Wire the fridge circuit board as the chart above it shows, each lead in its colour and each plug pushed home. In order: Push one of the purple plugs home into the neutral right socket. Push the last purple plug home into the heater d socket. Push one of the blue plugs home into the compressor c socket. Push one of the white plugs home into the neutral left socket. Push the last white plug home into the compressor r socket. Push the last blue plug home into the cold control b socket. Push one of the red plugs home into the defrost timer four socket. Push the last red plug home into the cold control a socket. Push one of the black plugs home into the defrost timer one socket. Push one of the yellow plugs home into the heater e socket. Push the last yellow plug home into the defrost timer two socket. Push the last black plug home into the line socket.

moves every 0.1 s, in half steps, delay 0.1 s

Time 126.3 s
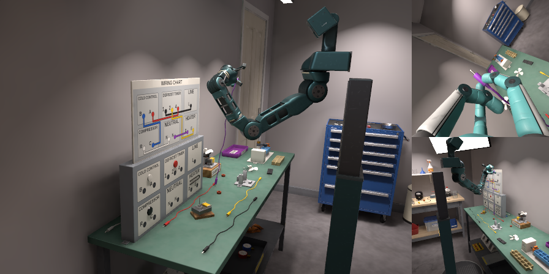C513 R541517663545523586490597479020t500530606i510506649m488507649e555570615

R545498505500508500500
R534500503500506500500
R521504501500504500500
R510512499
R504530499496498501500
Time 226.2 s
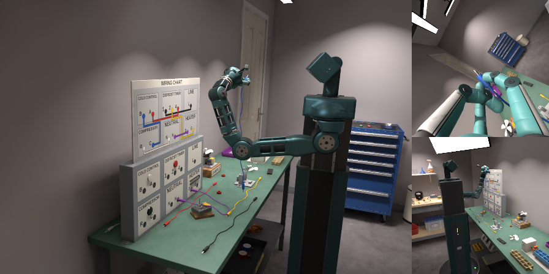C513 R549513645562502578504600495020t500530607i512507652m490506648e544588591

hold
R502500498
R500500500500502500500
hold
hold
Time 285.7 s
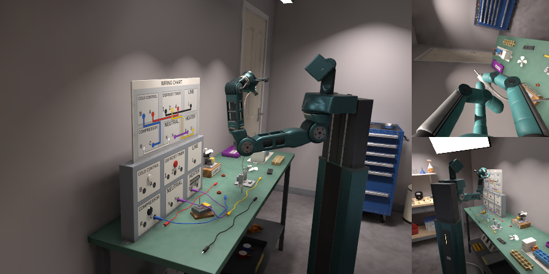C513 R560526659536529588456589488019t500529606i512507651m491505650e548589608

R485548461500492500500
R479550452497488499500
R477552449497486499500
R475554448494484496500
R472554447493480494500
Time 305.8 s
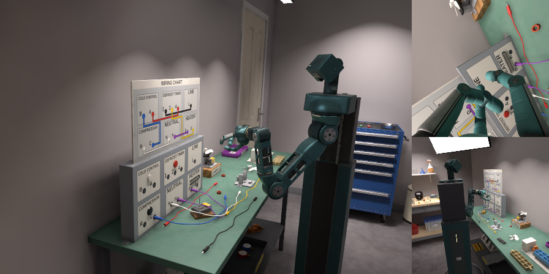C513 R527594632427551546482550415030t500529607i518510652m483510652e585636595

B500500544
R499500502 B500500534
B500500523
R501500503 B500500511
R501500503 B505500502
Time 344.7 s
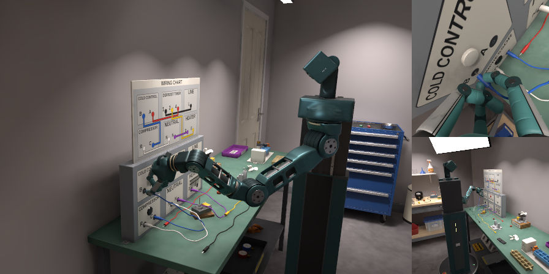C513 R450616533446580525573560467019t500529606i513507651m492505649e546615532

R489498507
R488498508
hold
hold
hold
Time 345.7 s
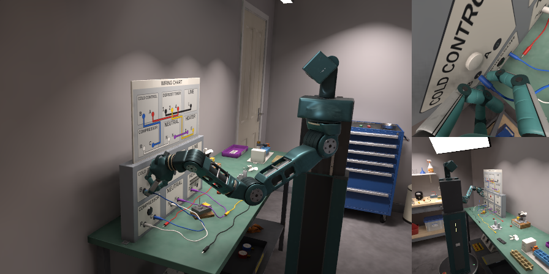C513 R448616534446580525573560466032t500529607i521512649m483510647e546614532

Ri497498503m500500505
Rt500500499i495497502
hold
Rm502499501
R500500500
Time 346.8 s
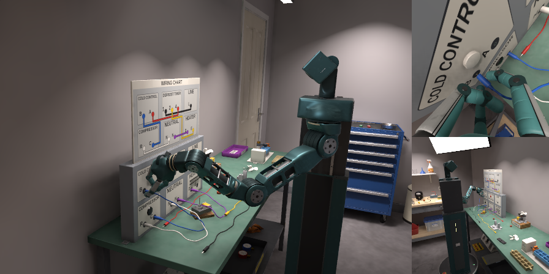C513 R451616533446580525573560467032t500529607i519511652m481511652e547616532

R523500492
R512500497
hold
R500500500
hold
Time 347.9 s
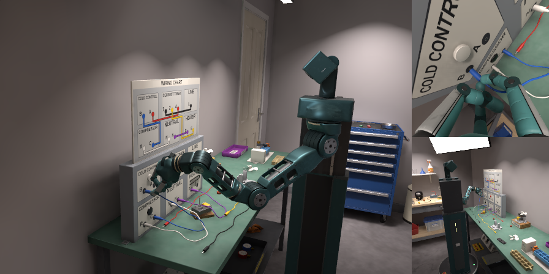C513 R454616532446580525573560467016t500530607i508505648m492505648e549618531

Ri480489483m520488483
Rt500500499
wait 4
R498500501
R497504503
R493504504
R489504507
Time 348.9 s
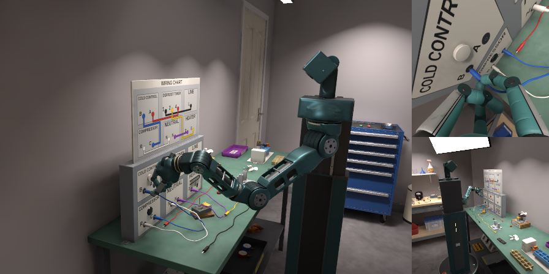C513 R454616532446580525573560467016t500529606i508505648m492505648e549618531

R484502510
R480502512
R479502514501502502500
R479502516
R483502513501502502500
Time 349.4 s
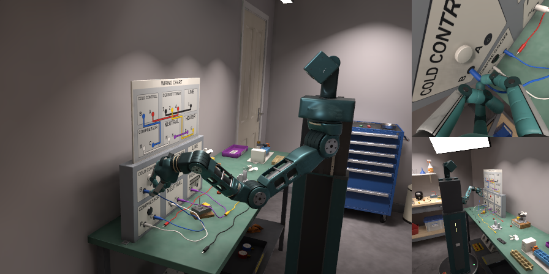C513 R452617533446580525573559466016t500529606i509505647m492505647e548617531

R483502515
hold
hold
hold
R496502507
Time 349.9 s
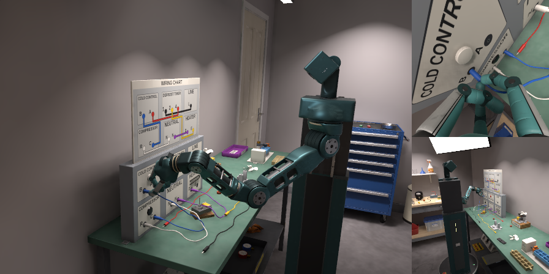C513 R452617533446580525573559466016t500529606i508505647m492505647e547616532

R506502500
R508504498
R508502498
hold
R506502498
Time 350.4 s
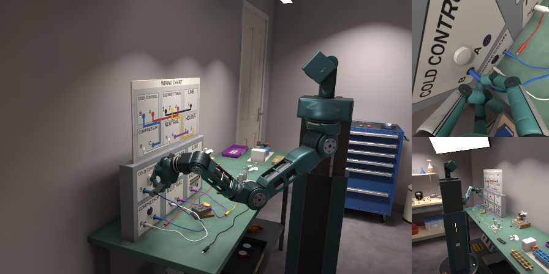C513 R453617533445580526572560466015t500529606i508504647m492505648e549618531

R505502496i498499497m503498496
Ri511506498m489506498
hold
Ri511506498m489506498
R500500500i509505504m492505504
R499500502i501501505m498501505
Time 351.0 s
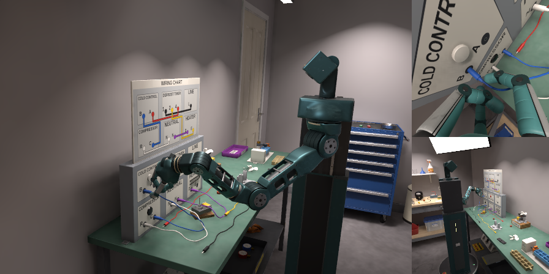C513 R454617532446580526572560466030t500529606i518510644m482510645e549618531

Ri496498504m503498504
Ri496498504m504498504
Ri498499503
Rt500500501i500500503
hold
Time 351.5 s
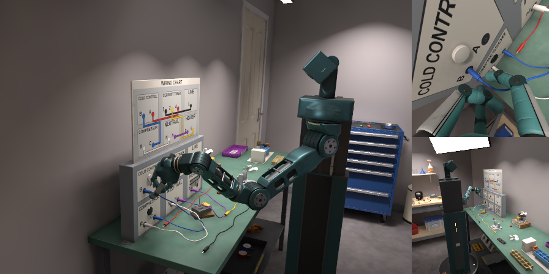C513 R453617532446580526572560466030t500529606i517510651m482510652e549618531

hold
hold
R510480497
R519462493
R529452486
R537454482
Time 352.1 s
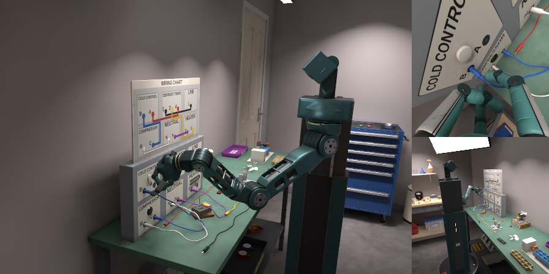C513 R456612531446580526572560466030t500529607i517510653m483510652e549617529

R535462484
R526474489
R514488496
hold
hold
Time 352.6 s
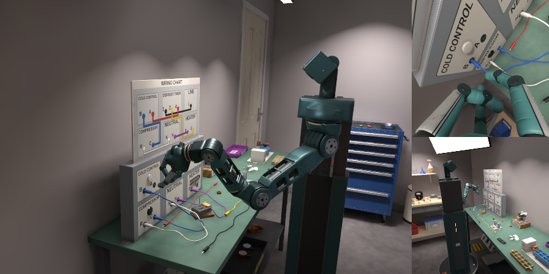C513 R463604528446580526572560466030t500529607i517510653m483510652e549616527

hold
R500498500
R500490500e499490498
R500478500e499478498
R500466500e499464498
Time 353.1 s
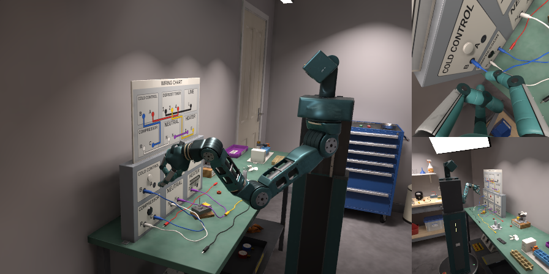C513 R462603528446580526572560466030t500529607i517510653m483510652e549615526

R500454500e499456498
R500448500e498450499
R502450499e498452499
R500454500e499454498
R500458500e500458500
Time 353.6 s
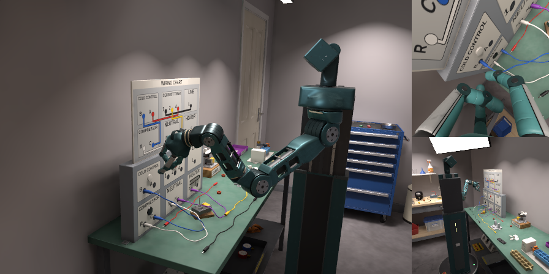C513 R463590528446580526572560466030t500530607i517510653m483510652e548603526

R500458500e500458500
R500458500e500458500
R500460500e500458500
R500460500e500460500
R502462499e500462500
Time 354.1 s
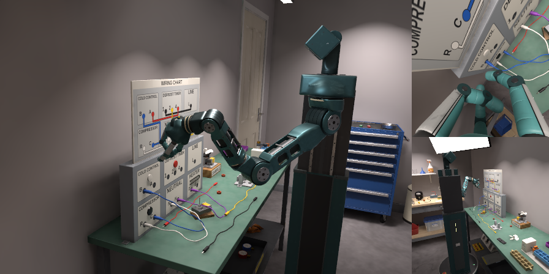C513 R462578528446580526572560466030t500529607i517510653m483510652e548590526

R502470499e502466501
R500484500e504478501
hold
hold
hold
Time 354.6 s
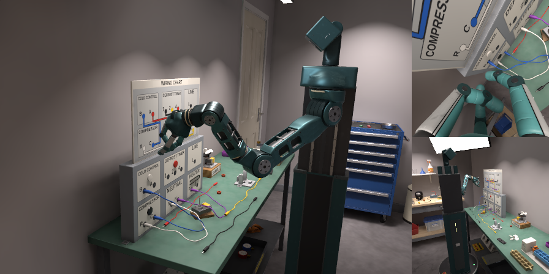C513 R462574528446580526572560466030t500529607i517510653m483510652e549585526

hold
hold
B495500500
B481500502
B465500503
B456500504
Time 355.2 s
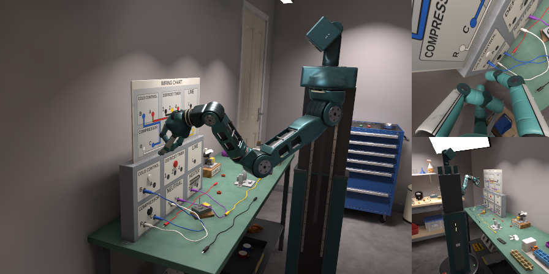C513 R463574529446580526572560466030t500529607i517510653m483510652e550585529

B456500504
B463500504
B479500502
hold
hold
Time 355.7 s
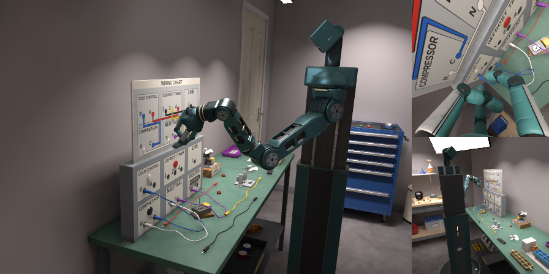C513 R474573549445580525572560466030t500530607i517510653m483510652e559585546

hold
hold
hold
hold
hold
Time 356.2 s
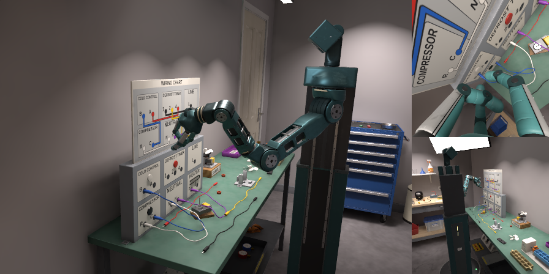C513 R473573547445580525573560467030t500529607i517510653m483510652e559585546

hold
hold
R501502506
R511512528497506505500
R519528551494512510500
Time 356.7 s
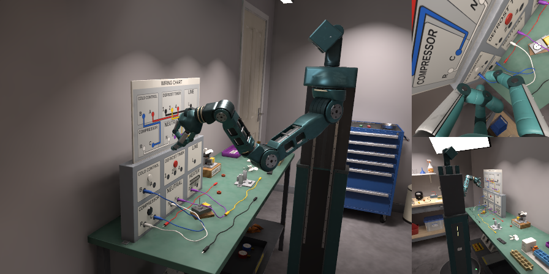C513 R473574547445580525572560466030t500529607i517510653m483510652e560587547

R527544572493516514500
R532552587492518517500
R535556598493522514500
R536558600496524509500
R538558600498524507500
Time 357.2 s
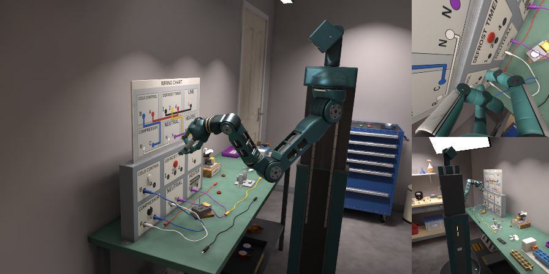C513 R480585567440575529559566453030t500530607i517510653m483510652e568601557

R537558598498524507500
R535556596499524504500
R535556596500524502500
R537556598500524500500
R537556598500524500500
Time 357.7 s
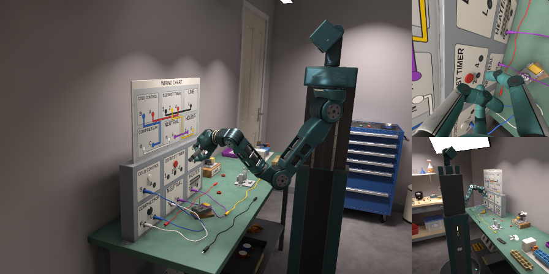C513 R491602596445572542542567439030t500529607i517510653m483510652e582614571

R535556598502526500500
R535558598501526498500
R535558598503526495500
R537556598503526495500
R535556598501524496500
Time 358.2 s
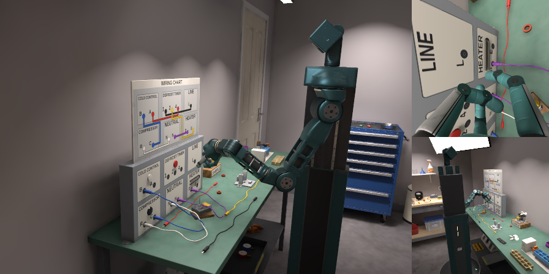C513 R501618624458573554528567432030t500529607i517510653m483510652e590618579

R535556598500524494500
R535556598502526491500
R535556596502524491500
R535556596500524492500
R537556596500524492500
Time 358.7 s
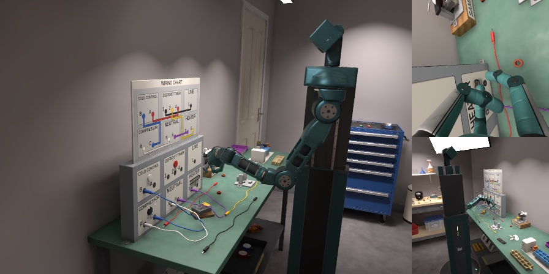C513 R510632648474574562518567427030t500529607i517510653m483510652e590618585

R535560590499520490500
R530562577498518490500
R519556551499512494500
R510544524499506496500
R503526505
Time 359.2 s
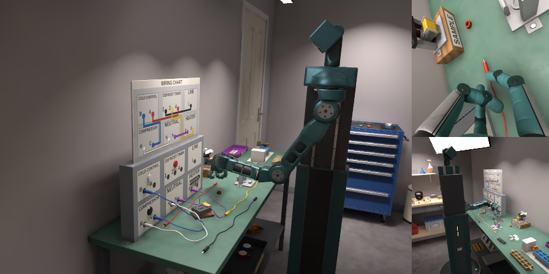C513 R519649670492577564509564424030t500529607i517510653m483510652e586615594

hold
R500500498
hold
hold
R499506511
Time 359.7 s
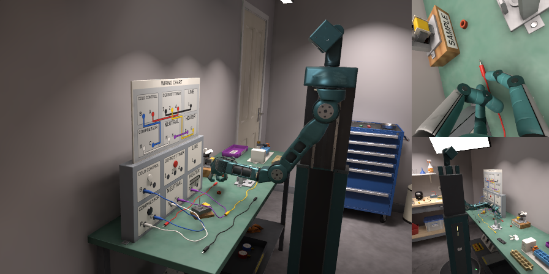C513 R519651671492577564510564424030t500529607i517510653m483510652e586615594

R495514520500502500500
R496516524500504500500
R498516523500504500500
R497518519
R498522515500502500500
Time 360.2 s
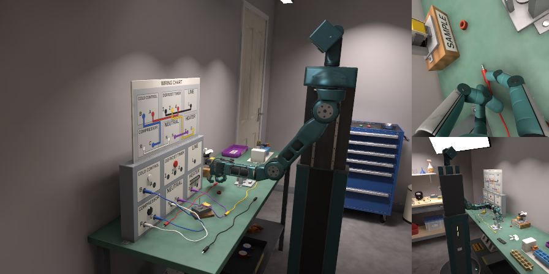C513 R518655676494577564508564424030t500529607i517510653m483510652e583612597

R500524508
R501524504
R500514502
R500506500m500500501
R500506500500500500500i502501501m499501501
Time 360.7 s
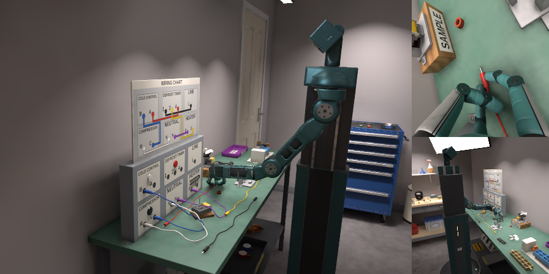C513 R518660678494577564507564424028t500529607i516509652m484509652e580610599

Rm498501502
Ri504502502
Ri493496502m508496502
Ri481489492m522487486
R502506500i482490491
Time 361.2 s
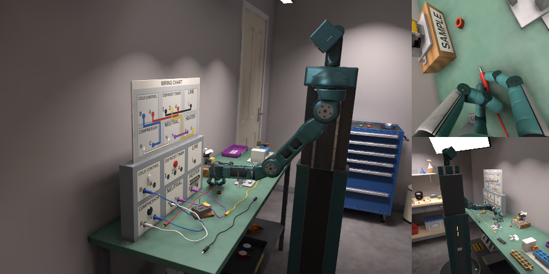C513 R518660678494576564507565424022t500529607i512507653m488507653e580610599

Ri487494492m517492487
Ri488494493m512495492
Ri488494493m512496492
Ri488494493m511496492
Ri488494493m511496493
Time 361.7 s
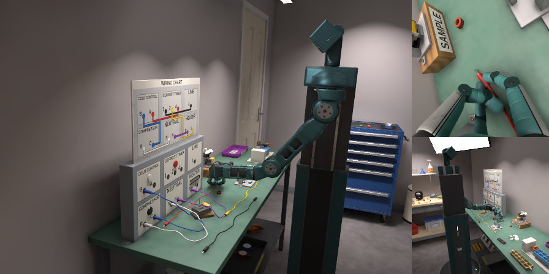C513 R518660678494576564507565424020t500529607i512507652m491505649e580610599

Rm512496493
Rm512496494
hold
hold
R500500498
R500496498
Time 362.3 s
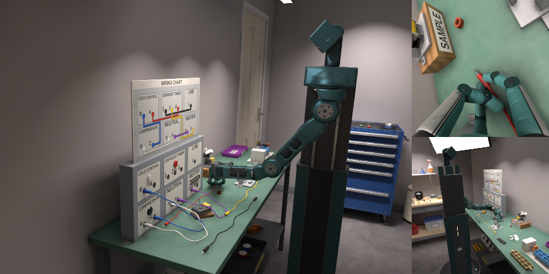C513 R518660678494577564507564424020t500529607i512507652m491505649e580610599

R500494500
R500492500
R500488500
R500484500
R500478500
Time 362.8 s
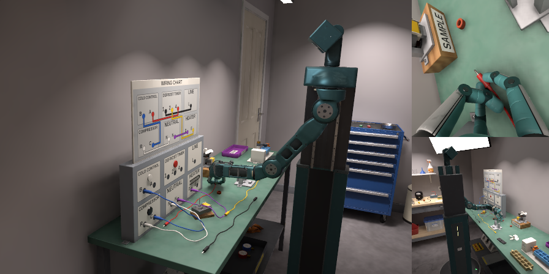C513 R518657678494577564507564424020t500529607i512507652m491505649e581611599

R500476500
R500480500
R502486500
R502492500
hold
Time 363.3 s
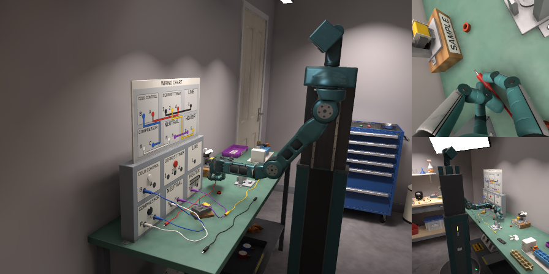C513 R518653677494577564507564424020t500529607i512507652m491505649e582611598

hold
R504490509500504500500
R509480520500508500500
R517464535500508500500
R524452545504508499500
R531440556508508500500
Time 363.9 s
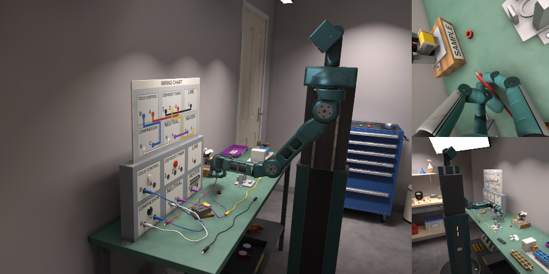C513 R521647683497576564503564424020t500529607i512507652m491505649e581610602

R532432560510506499500
R531426556510506499500
R530424552512508499500
R525426543512510499500
R521426534512512497500
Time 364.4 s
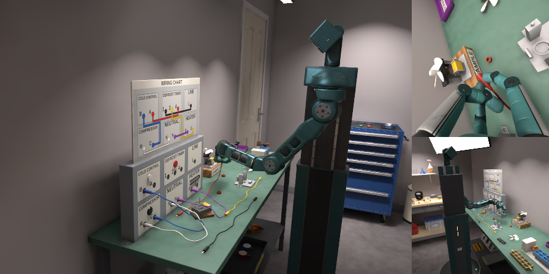C513 R530628698503570571499571430020t500529607i512507652m491505649e582608608

R518424529512514497500
R517420527512514499500
R517416525512510499500
R516412523514508497500
R516410521517506496500
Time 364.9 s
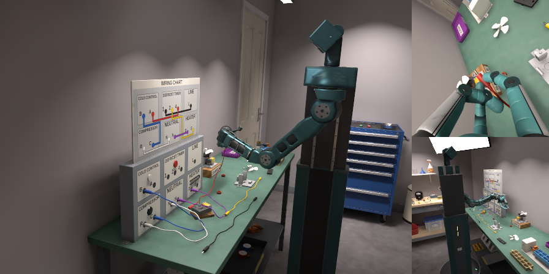C513 R535606706512562578493579439020t500529607i512507652m491505649e577602613

R513408517519504495500
R510410514519502495500
R506412509519500495500
R503414505519500495500
R500418500517500496500
